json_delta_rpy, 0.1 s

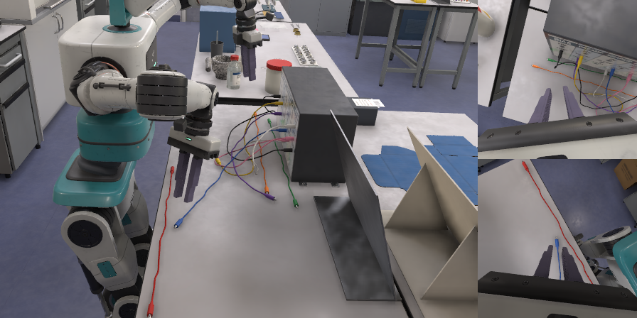R 250 -262 943, -17 -22 -96, -80 60 0, 24. L 441 319 1072, 13 6 -99, 42 -91 0, 30. Base. Camera 323 -1235 1593, 6 87 -48, 100 -3 5

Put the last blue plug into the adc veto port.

{"right": {"position": {"x": -0.7, "y": -1.1, "z": -6.2}}}
